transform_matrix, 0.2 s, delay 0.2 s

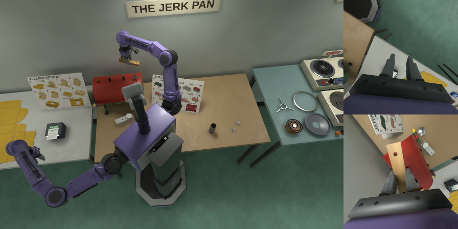R 540 -320 478, 0 0 -100, -42 91 0, 27. L 455 515 367, 0 0 -100, 32 95 0, 32. Base. Camera -384 264 1591, 32 -36 -88, -75 -66 0
right matrix: -0.905 -0.424 -0.002 0.540 -0.424 0.905 0.000 -0.320 0.002 0.001 -1.000 0.478; gripper: 0.027
left matrix: -0.946 0.324 0.001 0.455 0.324 0.946 0.002 0.515 -0.001 0.002 -1.000 0.367; gripper: 0.032
base: 0.000 0.000 0.000

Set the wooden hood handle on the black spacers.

right matrix: -0.793 -0.609 -0.004 0.596 -0.609 0.793 0.002 -0.257 0.002 0.003 -1.000 0.436; gripper: 0.017
left matrix: -0.946 0.324 0.001 0.455 0.324 0.946 0.001 0.516 0.000 0.001 -1.000 0.366
